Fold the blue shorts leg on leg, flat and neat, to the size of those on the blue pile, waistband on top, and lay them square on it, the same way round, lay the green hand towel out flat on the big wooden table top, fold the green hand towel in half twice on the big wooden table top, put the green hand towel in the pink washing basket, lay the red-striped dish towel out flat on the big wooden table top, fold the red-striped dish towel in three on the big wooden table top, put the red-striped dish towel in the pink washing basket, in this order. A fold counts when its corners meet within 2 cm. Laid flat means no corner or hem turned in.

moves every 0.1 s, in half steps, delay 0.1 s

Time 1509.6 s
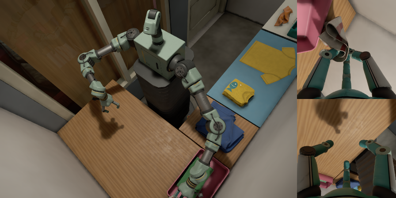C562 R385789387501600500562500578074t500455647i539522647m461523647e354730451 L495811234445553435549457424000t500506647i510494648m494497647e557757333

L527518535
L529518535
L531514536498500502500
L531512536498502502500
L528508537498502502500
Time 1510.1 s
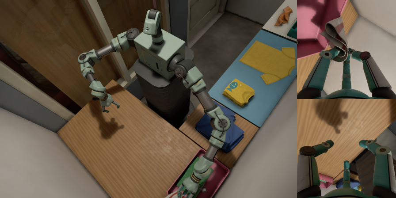C562 R385789387501600500562500578074t500455647i539522647m461523647e354730451 L501815241444551435549456424000t500506647i510494648m494497647e564759338

L528504537
L529502535
L531500536e529498521
L530500538502502498500e529500523
L530498538e531496523
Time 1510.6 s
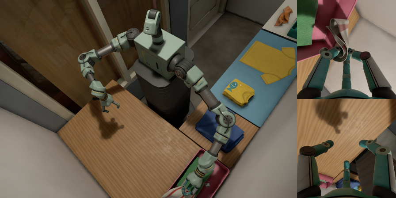C562 R385789387501600500562500578074t500455647i539522647m461523647e354730451 L507817247443550435548456424000t500506647i510494648m494497647e570758342

L532498538e529498523
L530498538e528500525
L530498538502502498500e528502527
L529498535e524504526
L527498531e522502524
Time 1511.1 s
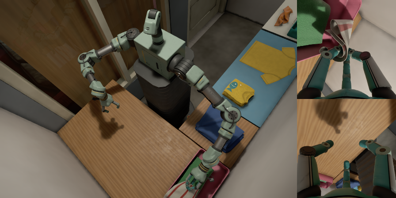C562 R385789387501600500562500578074t500455647i539522647m461523647e354730451 L514817255443552436547457423000t500506647i510494648m494497647e578756348

L522496526e517500519
L515496519e510500512
L508496513e505502507
Le500502502
hold
